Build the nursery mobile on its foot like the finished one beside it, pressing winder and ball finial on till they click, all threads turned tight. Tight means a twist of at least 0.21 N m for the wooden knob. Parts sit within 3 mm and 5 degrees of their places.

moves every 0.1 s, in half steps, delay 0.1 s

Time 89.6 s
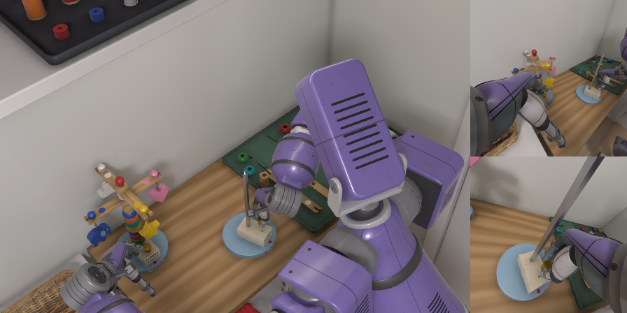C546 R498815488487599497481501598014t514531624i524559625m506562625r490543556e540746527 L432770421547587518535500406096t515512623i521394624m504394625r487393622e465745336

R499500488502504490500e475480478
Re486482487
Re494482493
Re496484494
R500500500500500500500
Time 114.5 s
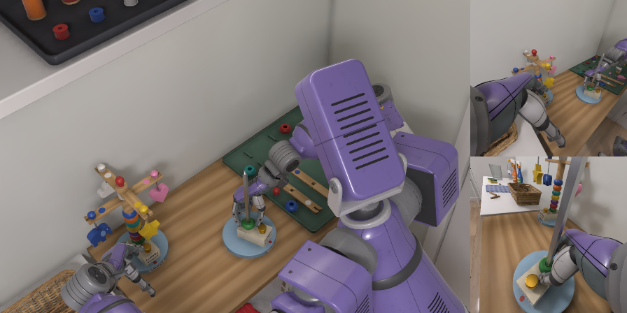C546 R489821490499592460400502508020t515522625i515570625m506545563r490543556e580760540 L432770421547587518535500406096t515512623i521394624m504394625r487393622e465745336

Re512550488
hold
hold
hold
Rt501508498i501492498
Rt500502500i500498500
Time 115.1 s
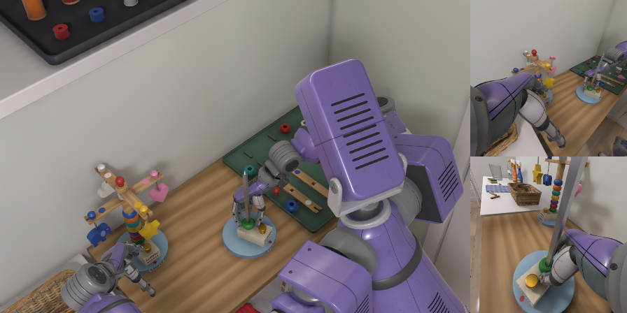C546 R489821490498592460400502508020t515522625i515570625m506545563r490543556e583769538 L432770421547587518535500406096t515512623i521394624m504394625r487393622e465745336

Rt500499500i500501500
Rt500499500i500502500
Rt500499500i500503500
Rt500498500i500503500
Rt500494500i500507500m500499502r500499502
Rt500491499i500511500m500499506r500499505
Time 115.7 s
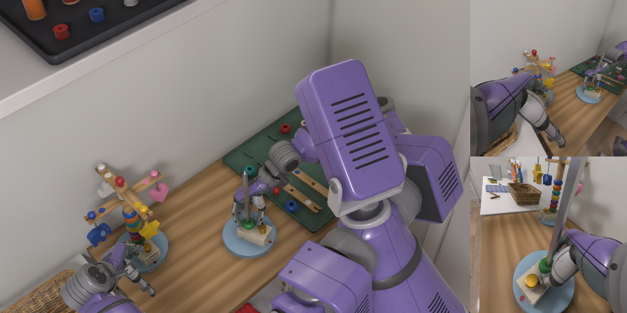C546 R489821490499592460400502508024t515519625i515572625m506545563r490543556e583769538 L432770421547587518535500406096t515512623i521394624m504394625r487393622e465745336

R500502500t500491499i500510500m500498507r500497506
Ri499504500m500499507r500498506
R501496503t500494500m500500505r500499505
R502476514i500499500m500501504
R505456533500504500500t500500501
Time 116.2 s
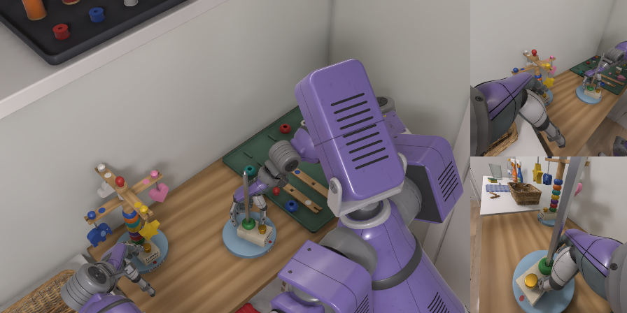C546 R489821490499592460400502508037t515510624i515582625m506543572r490540564e583769538 L432770421547587518535500406096t515512623i521394624m504394625r487393622e465745336

R519448561500516500500t500503500r500500501
R534454581499526502500t500504500
R544462592497534501500t500503500
R548470594497538501500
R546474593497540501500
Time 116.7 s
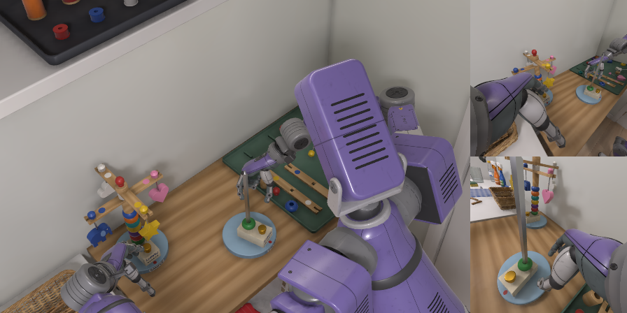C546 R496809506492592461403502524035t515512624i515581625m506544574r490540566e596762539 L432770421547587518535500406096t515512623i521394624m504394625r487393622e465745336

R547474596497540501500
R548478594497538501500
R547484596497538501500
R544490597497540501500
R542496598498540504500
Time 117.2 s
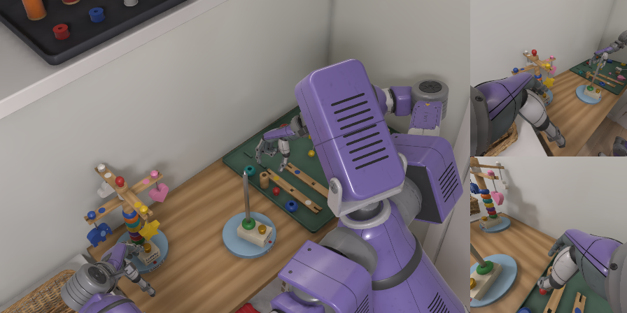C546 R508803531477590464418502557034t515513624i515581625m506544574r490540566e615754535 L432770421547587518535500406096t515512623i521394624m504394625r487393622e465745336

R541506599498538504500
R539514603499538502500
R536522601499538502500
R533530602499538502500
R530538599499536502500
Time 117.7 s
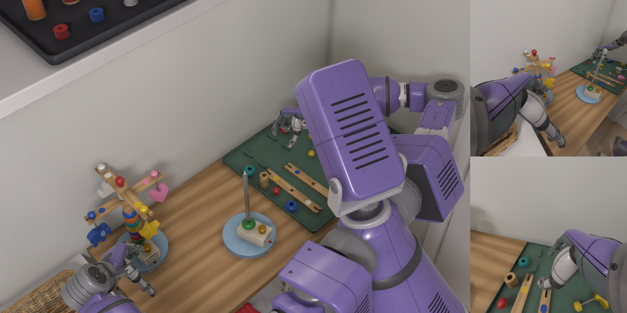C546 R518805558463589473443501582034t515513624i515581625m506544574r490540566e622752532 L432770421547587518535500406096t515512623i521394624m504394625r487393622e465745336

R528542598501538503500
R525540586501538503500e483508508
R523536576501540503500
R519530570501540503500
R518530558501540503500
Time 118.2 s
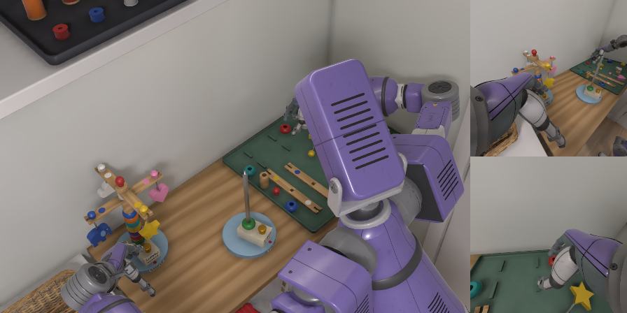C546 R525815583454588487474501596034t515513624i515581625m506544574r490540566e619754533 L432770421547587518535500406096t515512623i521394624m504394625r487393622e465745336

R514524548501538503500
R510518537501534503500
R505512524502524501500
R503508512502514501500
R502502505500506500500
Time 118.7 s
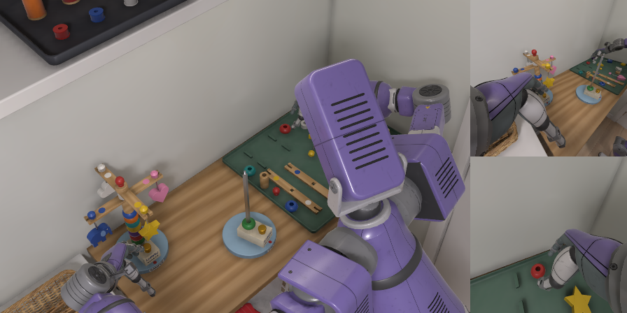C546 R528820595450587501503500600034t515513624i515581625m506544574r490540566e615758534 L432770421547587518535500406096t515512623i521394624m504394625r487393622e465745336

hold
R500500500
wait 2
R496504500
R479516502
R466530502
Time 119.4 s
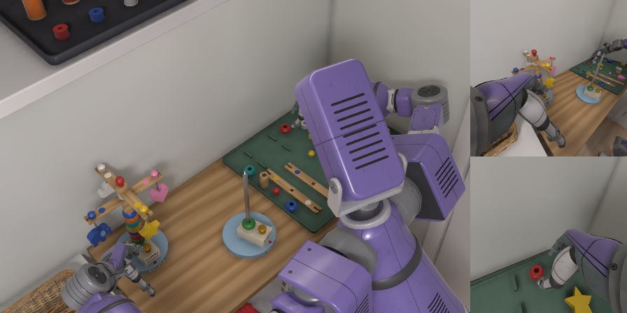C546 R529821596450587503507500600034t515513624i515581625m506544574r490540566e614759534 L432770421547587518535500406096t515512623i521394624m504394625r487393622e465745336

R467542501
R478546501
R489536500
R497522501
R502510501
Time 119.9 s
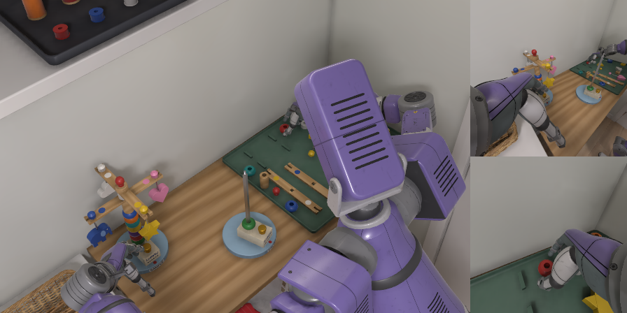C546 R522831596450587503507500600034t515513624i515581625m506544574r490540566e607765536 L432770421547587518535500406096t515512623i521394624m504394625r487393622e465745336

R500504500
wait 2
R500500500
hold
Rt500502500i500497500
Rt500504500i500495500
Rt500504500i500495500
Rt500504500i500495500
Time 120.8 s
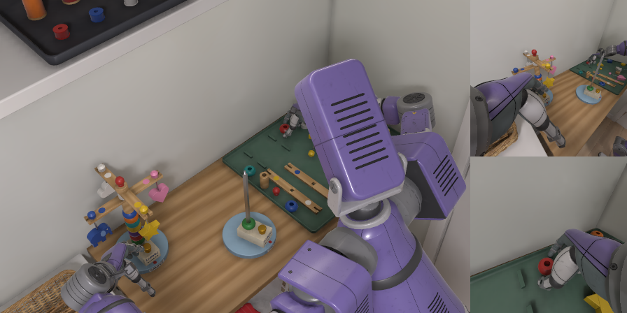C546 R522832596450587503507500600033t515514624i515580625m506544574r490540566e607765536 L432770421547587518535500406096t515512623i521394624m504394625r487393622e465745336

Rt500504500i500496500
Rt500504500i500496500
Rt500504500i500496500
Rt500504500i500496500
Rt500504500i500496500
Rt500502500i500498500
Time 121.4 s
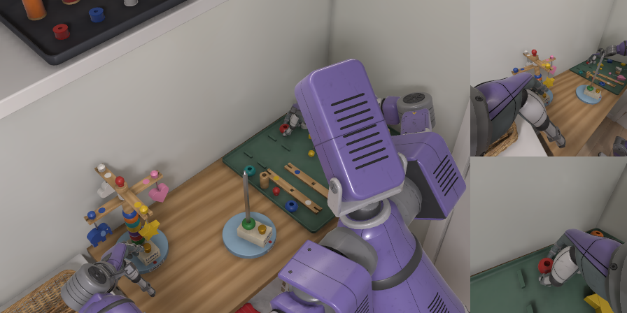C546 R522832596450587503507500600022t515520624i515572625m506544574r490540566e607765536 L432770421547587518535500406096t515512623i521394624m504394625r487393622e465745336

Rt500506499i500494499m500500498r500500498
Rt500511498i501490498m500500497r500500497
R500496500i501490498m500500497
R500474500t501512498i502488498m500500497r500500497
R498450495m500500497r500500497
R492430474500490500500m500500497
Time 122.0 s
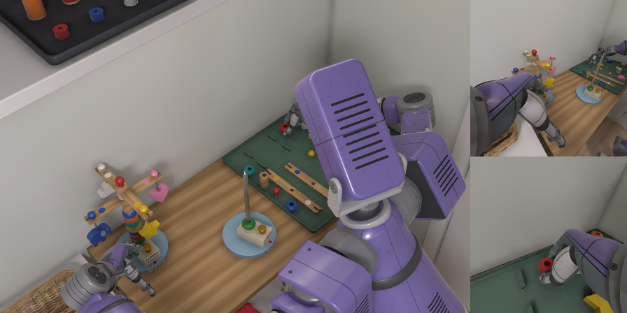C546 R522830596450587503507500600020t515522624i515571625m506544571r490540563e607765536 L432770421547587518535500406096t515512623i521394624m504394625r487393622e465745336

R486426448500478500500i501489497m500500497r500500497
R483426431500468500500
R480432419500462500500m500500497r500501497
R478438413500460500500
R476440412498462499500m500500497r500501498
